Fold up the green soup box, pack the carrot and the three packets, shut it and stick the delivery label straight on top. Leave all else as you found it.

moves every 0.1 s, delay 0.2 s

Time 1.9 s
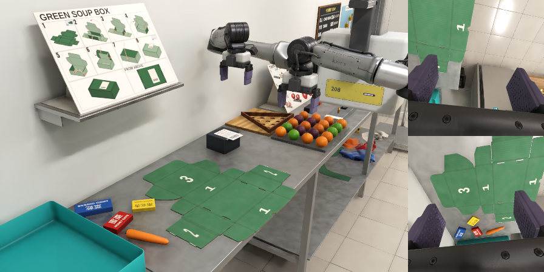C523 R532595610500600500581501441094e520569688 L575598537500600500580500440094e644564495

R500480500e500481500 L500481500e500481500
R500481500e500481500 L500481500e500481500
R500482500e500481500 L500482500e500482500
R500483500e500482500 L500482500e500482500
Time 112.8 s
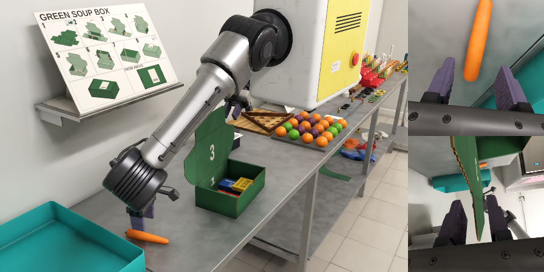C523 R526627594461564434586500449029e619568639 L455675493500600500470500405054e467595419

L500512500
L502524501
L502529501
L501528502500501501500e505512511
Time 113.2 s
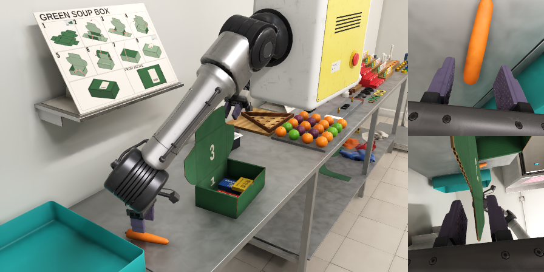C523 R526627594461564434586500449029e619568639 L456681493501600500470500405050e468597421

L500522501500501501496
L500514500
L500507500500500500496
hold
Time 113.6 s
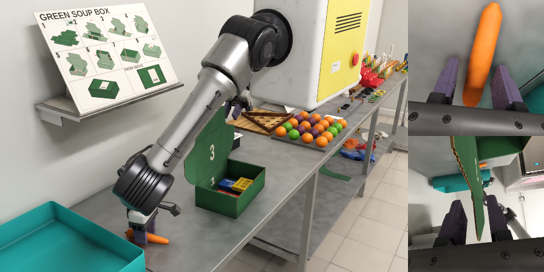C523 R526627594461564434586500449029e619568639 L456689493500600500470500405046e470601424

L500500500
L500500500500500500496
hold
L500500500500500500496
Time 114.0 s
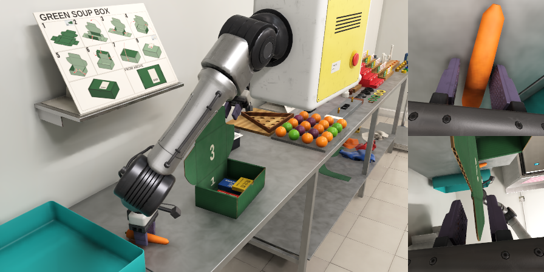C523 R526627594461564434586500449029e619568639 L456690493500600500469500405038e470602425

hold
L500499500500500500496
hold
L500500500500500500496
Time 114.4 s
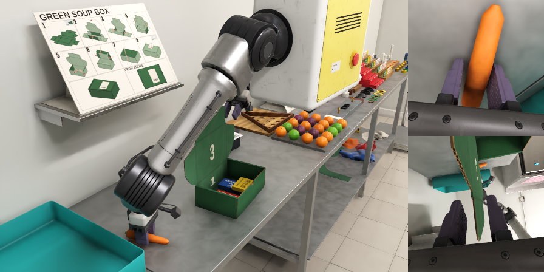C523 R526627594461564434586500449029e619568639 L456690493500600500469500405030e470602425

hold
L500500500500500500496
hold
L500500500500500500496
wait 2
L508481503500497500500
L518462507500493500500
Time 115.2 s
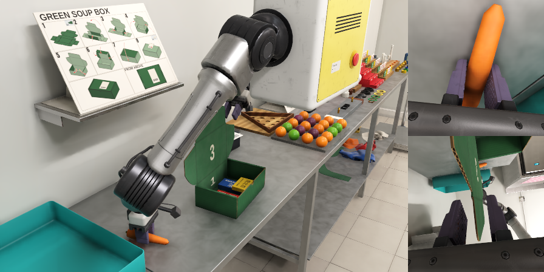C523 R526627594461564434586500449029e619568639 L456690494500600500469500405026e470602425

L531462512500487500500
L542472516500483499500
L549479519500481499500
L549480520500481500500e519519509
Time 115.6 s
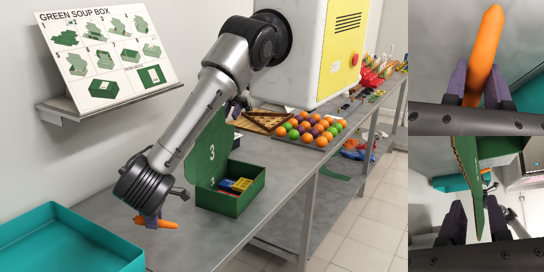C523 R526627594461564434586500449029e619568639 L470675499500600500489500401026e472601421

L548480520500481500500e521521512
L548480521500480500500e525524515
L547483524500479500500e530527521
L545485529500478500500e533529528
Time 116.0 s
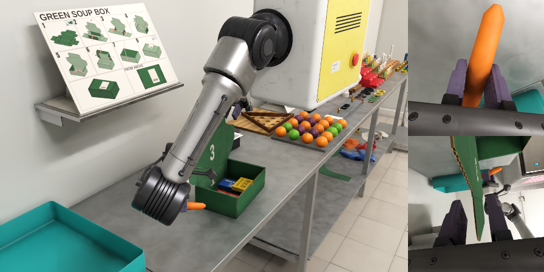C523 R526627594461564434586500449029e619568639 L488667507500600500515500401026e482610426

L541488534500477500500e536529535
L538491539500477500500e539527540
L534495543500476500500e540524545
L530498547500476500500e539520548
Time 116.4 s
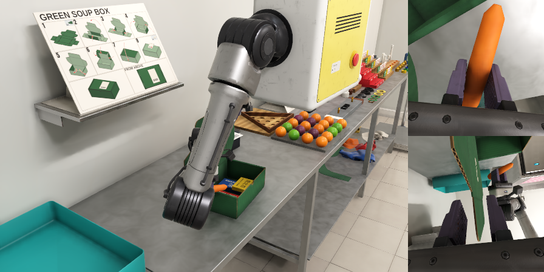C523 R526627594461564434586500449029e619568639 L506662521500600500546500411026e497622440

L524502550500476500500e536515550
L519504551500476500500e534509550
L516507552501477500500e531505550
L514507549501479500500e527501547
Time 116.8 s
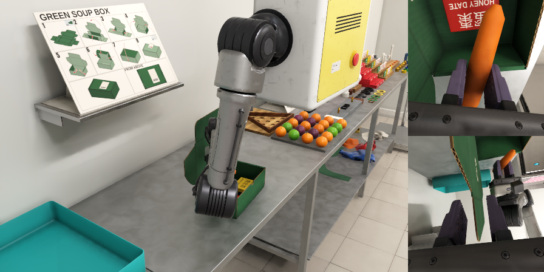C523 R526627594461564434586500449029e619568639 L517663545500600499577500437026e512629461

L508505531500487500500
L502501511500495500500
hold
hold
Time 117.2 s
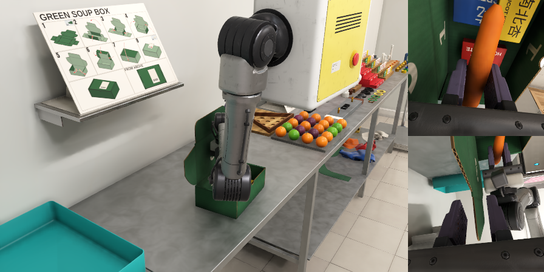C523 R526627594461564434586500449029e619568639 L520664556500600500587500450026e519629475

hold
L500500501
L500509500
L500524500
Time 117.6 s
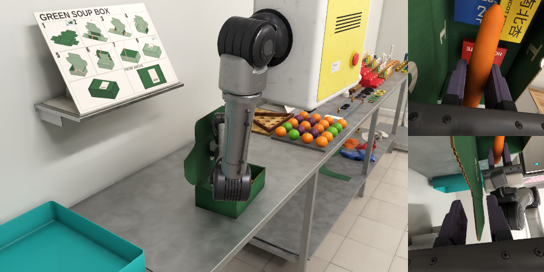C523 R526627594461564434586500449029e619568639 L520665555500600500586500450026e519629474

L500535500
L499538500e499500499
L499532501e498500500
L499522500e499500501
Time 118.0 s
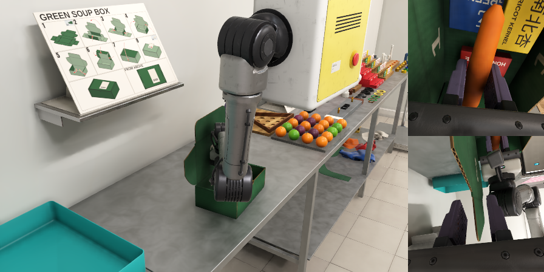C523 R526627594461564434586500449029e619568639 L520677556500600499586499450026e520629474

L500512500501500500511
hold
hold
hold
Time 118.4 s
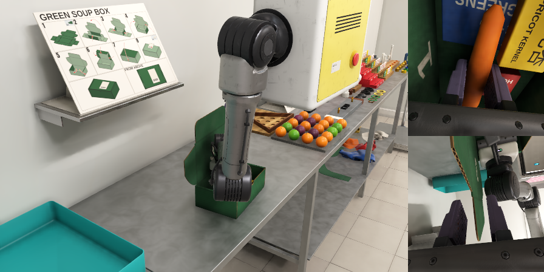C523 R526627594461564434586500449029e619568639 L520684556500600500586500450026e520629474

hold
hold
hold
hold
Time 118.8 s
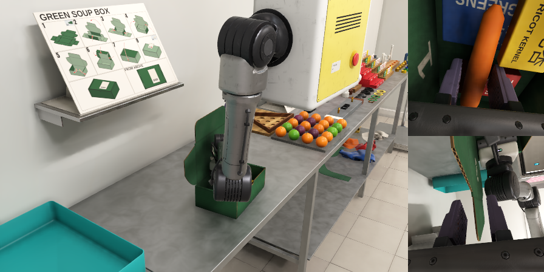C523 R526627594461564434586500449029e619568639 L520684556500600500586500450037e520629474

R500498500 L500498500
R500491500e500492500 L500491500e500491501
R500482500e500483500 L500483500e500482501
R500476501e500477500 L500476501e500477501
R500474501e500476501 L500474501e500478500
R500475500e500477501 L500475500e500479500
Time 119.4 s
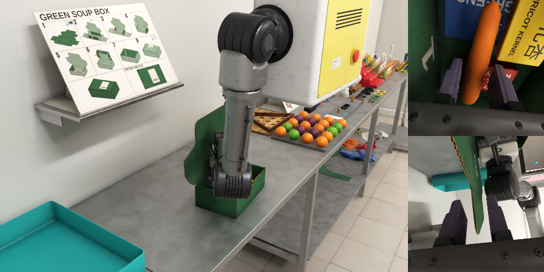C523 R526621594461564434586500449029e619562639 L520679556500600500586500450037e520623474

R500479500e500479500 L500479500e500479500
R500485500e499482499 L500485499e500479501
R500493500e499489499 Le500486501
L500498500
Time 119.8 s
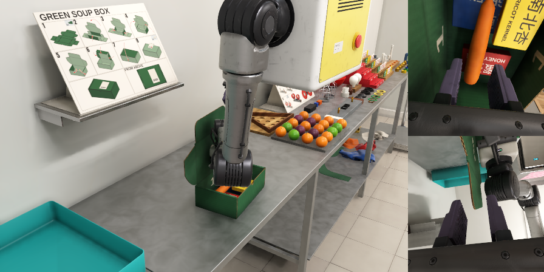C523 R526611594461564434586500449029e619553639 L520669556500600500586500450037e520614474

hold
hold
hold
R491510491499499499496 L497481490505509502494
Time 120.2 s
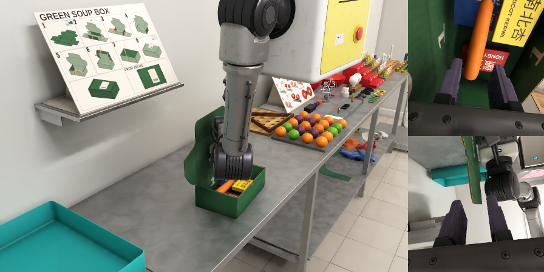C523 R526611594461564434586500449029e619552639 L520668555500600500586500450037e520613474

R484520482499499498492 L494462479511518503486
R482523477499500498500 L490455468516524504500e471498446
R487519482499500499488 L490458467518527505480e463492442
R490516485 L484463468519528505500e456484442
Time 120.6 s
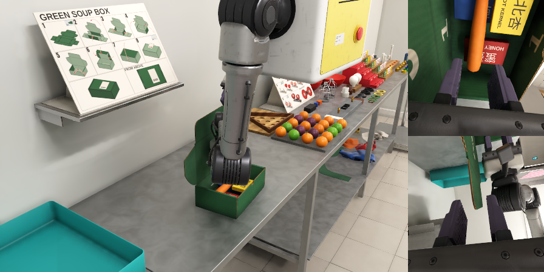C523 R521617588463564433586498450022e612558638 L517655548498599514574511433034e513613460

R491514485500500500494 L476469469518529505486e451476442
R494509490 L468476470519530505500e445467443
R498503497500500500496 L463480472519530505497e442458446
L459484473519529505500e442450450
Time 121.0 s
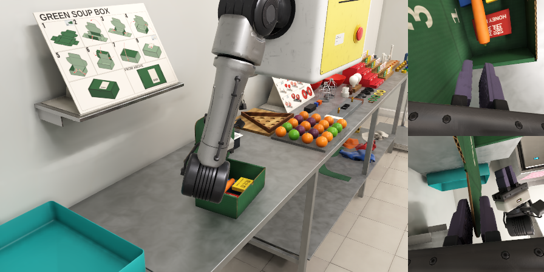C523 R517623583463564432587497450011e607562636 L510643536500593538544534417011e493603435

R500499501500500500495 L457488475519529505500e444443458
L459494478520530505500e447441470
R500500500501500500500 L463500482519528505493e452445485
R501501500502500503500 L474508491515521504500e466463500
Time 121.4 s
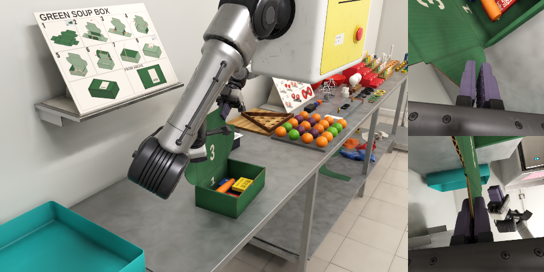C523 R517623583463564432587497450002e607562636 L493637525515580559504559419006e470581418

R502502500504500506500 L485514500511515503500e478482511
R504503499505500507500 L495518504509513502500e482492518
R504504499505500508500 L494518504508512502500e482494520
R504505498507500511500 L495512502505508502500e488496514
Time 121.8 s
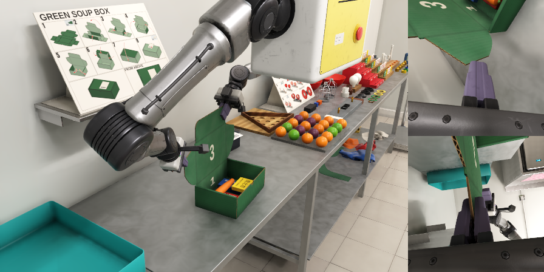C523 R517623582459564435587504450002e609562636 L484641522529568567478573436000e459570421

R505505498509500514500
R507505497510500516500
R506506497510500516500
R505506498510500516500
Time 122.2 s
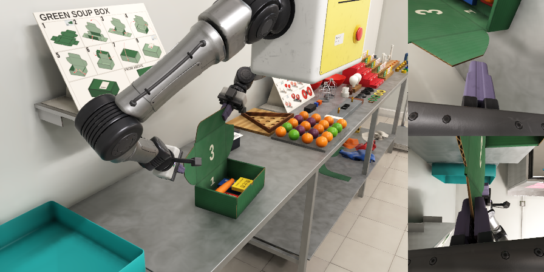C523 R519623581448562441584524451002e614563635 L482645523534565568471576443000e455569424

R505507498510500516500
R505507498510500517500
R506507497510500516500
R506507497510500516500
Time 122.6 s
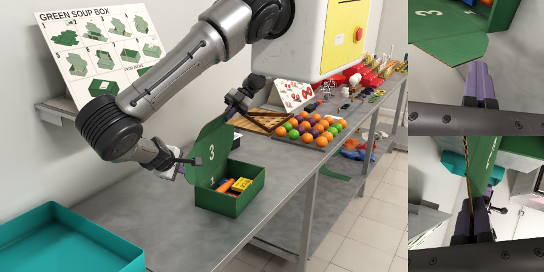C523 R520624581434556450575550456002e620565633 L482645522534565568471576442000e455569424

R505507497509500516500
R504508498509500516500
R503508498509500515500
R504508497509500515500
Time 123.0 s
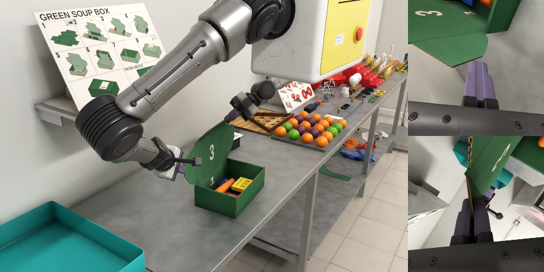C523 R522625580421545457560572465002e628570627 L482645523534565568471576442000e455569424

R504508498509500515500
R502508498509500515500
R502509499509500515500
R501509499509500516500
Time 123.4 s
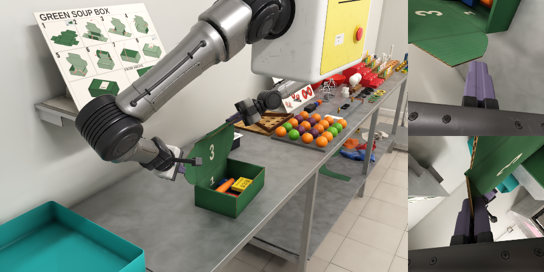C523 R524627579412530462541588476002e632575622 L482645523534565568471576442000e455569424

R501509499509500515500
R501508499509500515500
R501508499509500515500e494510493
R501508499509500515500
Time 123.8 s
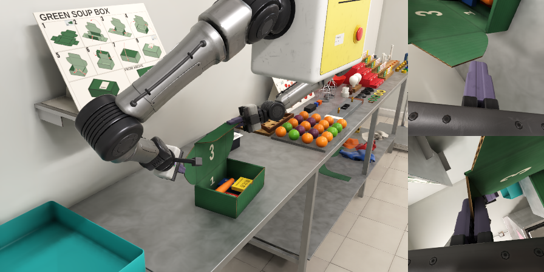C523 R524629579407513465518598489002e632580618 L482645523534565568471576442000e455569424

R500508499509500514500
R500506499506500509500 L500500500
R500504499502500503500
hold
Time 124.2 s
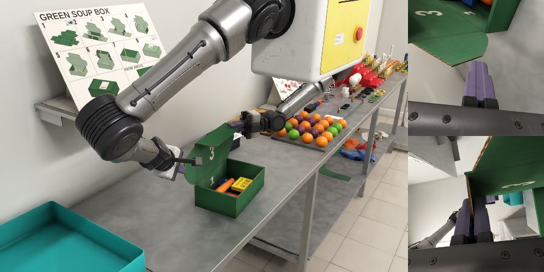C523 R525632578406497466496600502002e629584615 L482645523534565568471576442000e455569424

hold
R500502500499500499510
R500501500499500498521
R500500500
R501499500498500497527
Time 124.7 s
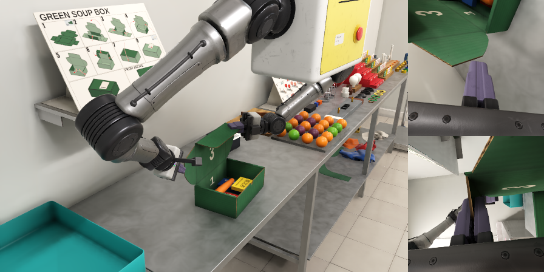C523 R525632578406496466495600503002e629584615 L482645523534565568471576442000e455569424

R509497503497500496500
R518496507496500494500
R527497512493501491500
R529498516489503488500
